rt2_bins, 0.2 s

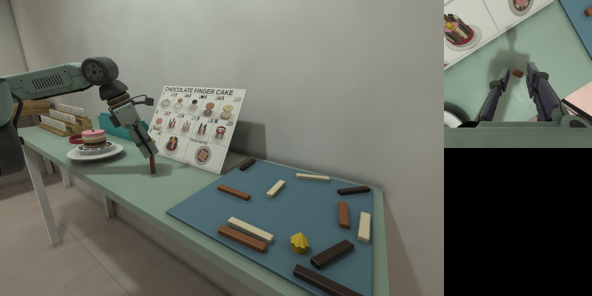R 575 -48 87, 27 -30 -92, -73 -68 1, 34. Base. Camera 82 -474 295, 89 33 -32, 35 -94 2

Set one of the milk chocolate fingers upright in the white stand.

0 129 126 130 160 161 190 184 128 128 128
